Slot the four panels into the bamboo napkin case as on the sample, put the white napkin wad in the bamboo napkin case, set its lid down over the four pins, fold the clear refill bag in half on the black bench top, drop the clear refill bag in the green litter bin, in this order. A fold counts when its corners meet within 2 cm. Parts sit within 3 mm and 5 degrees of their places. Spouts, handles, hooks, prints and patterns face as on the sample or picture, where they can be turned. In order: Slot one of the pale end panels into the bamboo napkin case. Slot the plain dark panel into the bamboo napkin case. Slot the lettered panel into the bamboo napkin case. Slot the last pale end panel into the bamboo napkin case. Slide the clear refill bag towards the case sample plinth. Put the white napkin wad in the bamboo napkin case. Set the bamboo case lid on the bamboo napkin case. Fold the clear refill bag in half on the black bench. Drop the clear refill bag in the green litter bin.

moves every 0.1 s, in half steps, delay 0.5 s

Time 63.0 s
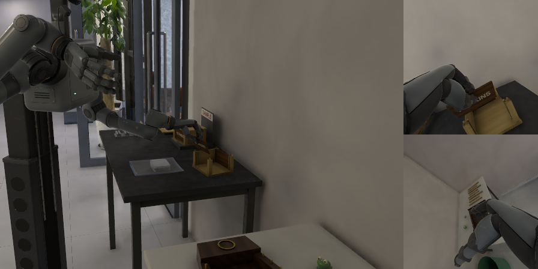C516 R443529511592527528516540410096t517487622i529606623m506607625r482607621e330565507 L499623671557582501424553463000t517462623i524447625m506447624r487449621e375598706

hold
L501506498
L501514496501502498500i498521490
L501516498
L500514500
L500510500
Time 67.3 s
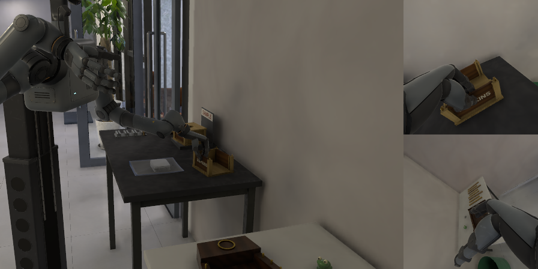C516 R443529511592527528516540410096t517487622i529606623m506607625r482607621e330565507 L504643672521596480410511457002t517465624i524445625m506446624r487448621e389598707

hold
L500496500t500499500
L500484500
L499462502e505492515
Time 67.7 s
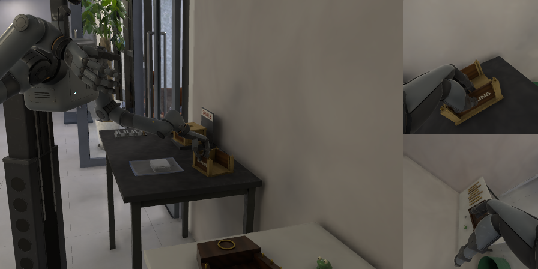C516 R443529511592527528516540410096t517487622i529606623m506607625r482607621e330565507 L504643672521596480410511457012t517469624i525440625m506441624r486442621e389598707

L499434502e510488520
L495420513502500501500t500501500i500498499m500498500r500498500e506484525
L486426540504500501500e492476535
L474444567505502504500
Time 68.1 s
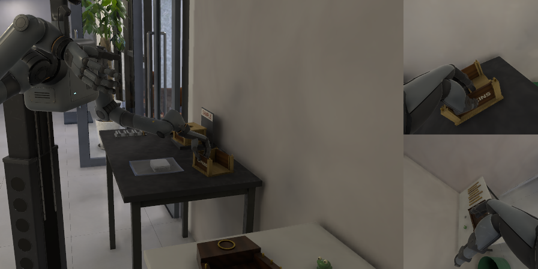C516 R443529511592527528516540410096t517487622i529606623m506607625r482607621e330565507 L504642672521596480410511457016t517470624i525437625m506437624r486437621e389598707

L465466587507502505500
L461482597507500505500
L458488600507500505500
L458488600509502505500
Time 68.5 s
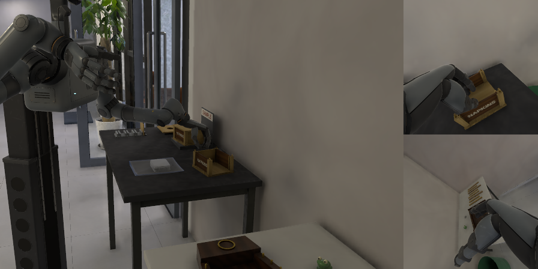C516 R443529511592527528516540410096t517487622i529606623m506607625r482607621e330565507 L503628674521596481410511457017t517470624i525436625m506436624r486436621e390596711

L456490599509502505500e444448537
L455490597509502503500e446446534
L454492598509500503500
L453492598509500505500
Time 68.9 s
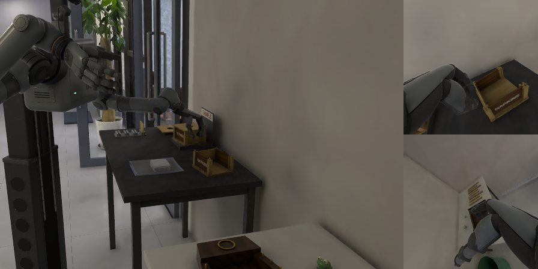C516 R443528511592527528516540410096t517487622i529606623m506607625r482607621e330565507 L496621693518597485410510458019t516471624i525435624m506435624r486435621e382588721

L453494598509502505500
L451496597509502505500
L449496596509500505500
L447496596509500505500
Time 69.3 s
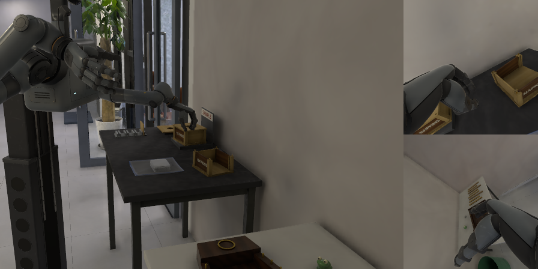C516 R443529511592527528516540410096t517487622i529606623m506607625r482607621e330565507 L484619718514599492409510460019t516471624i525435624m506435624r486435621e366575730

L447498596509500505500
L445500595509500503500e467476492
L446500593508500503500e467504480
L444502593507502505500e474526472
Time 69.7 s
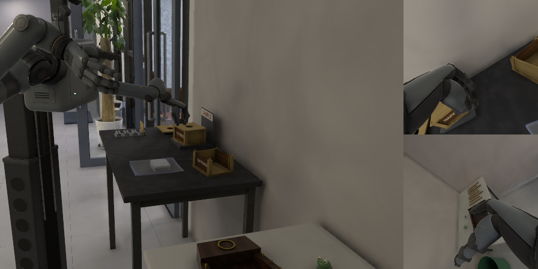C516 R443529511592527528516540410096t517487622i529606623m506607625r482607621e330565507 L473618739510599498408509462019t516471624i525435624m506435624r486435621e356564732

L442504592509502505500e481536470
L441504589509502505500e489538471
L441506589509500505500e493518485
L439508589509500505500e497512490
